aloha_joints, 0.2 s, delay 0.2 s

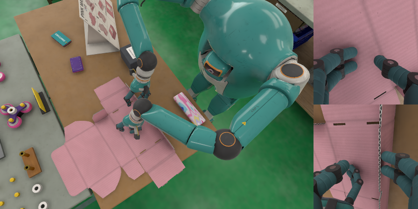R joints 119 54 -100 113 -102 60 87, 501 -70 891, 31 9 -95, -95 -3 -32, 46, tips 0 -33 146, 12 30 146, -12 30 146. L joints 102 36 -85 82 -106 64 49, 592 5 825, 30 -12 -95, 87 -37 32, 24, tips 0 21 145, 12 -20 147, -12 -20 146. Torso joints 431. Base. Camera 653 271 1678, -26 -32 -91, -84 54 5
[1.772, 0.631, -1.477, 1.430, -1.852, 1.121, 0.862, 0.19, 0.000, 0.021, 0.145, 0.012, -0.020, 0.147, -0.012, -0.020, 0.146, 2.070, 0.945, -1.742, 1.980, -1.774, 1.055, 1.514, 0.37, 0.000, -0.033, 0.146, 0.012, 0.030, 0.146, -0.012, 0.030, 0.146, 0.431, 0.000, 0.000, 0.000]

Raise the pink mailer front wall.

[1.749, 0.620, -1.493, 1.421, -1.864, 1.104, 0.864, 0.37, 0.000, 0.021, 0.145, 0.012, -0.036, 0.151, -0.012, -0.049, 0.150, 2.118, 1.142, -1.766, 2.215, -1.666, 1.109, 1.493, 0.48, 0.000, -0.039, 0.146, 0.012, 0.039, 0.146, -0.012, 0.038, 0.146, 0.430, 0.000, 0.000, 0.000]
